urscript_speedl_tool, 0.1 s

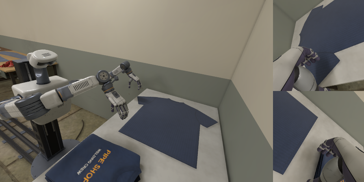R -67 427 594, 0 100 0, 87 0 -48, 76, tips 15 2 124, 21 92 125, 4 93 125, -12 92 122, -28 95 107. L 16 470 1071, 0 100 0, -97 0 22, 76, tips 15 -2 124, 21 -92 125, 4 -94 125, -12 -92 122, -28 -95 107. Base. Camera 615, 4 42 90, 100 -8 0

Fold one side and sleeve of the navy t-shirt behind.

speedl(in_tool([0.064, 0.015, 0.150, 0.00, 0.00, 0.00]), a=5) # right
rq_move(78) # right
set_thumb([0.000, 0.018, -0.001]) # right
set_index([0.000, 0.000, 0.000]) # right
set_middle([0.000, -0.013, 0.000]) # right
set_ring([0.000, -0.014, 0.000]) # right
set_little([0.001, -0.023, 0.015]) # right
speedl(in_tool([-0.076, -0.066, 0.098, -0.03, 0.06, -0.40]), a=5) # left
rq_move(74) # left
set_thumb([0.000, -0.022, 0.002]) # left
set_index([0.000, 0.014, -0.001]) # left
set_middle([0.000, 0.013, 0.000]) # left
set_ring([0.000, 0.014, 0.000]) # left
set_little([0.001, 0.023, 0.015]) # left
set_base([0.000, 0.000, 0.00])
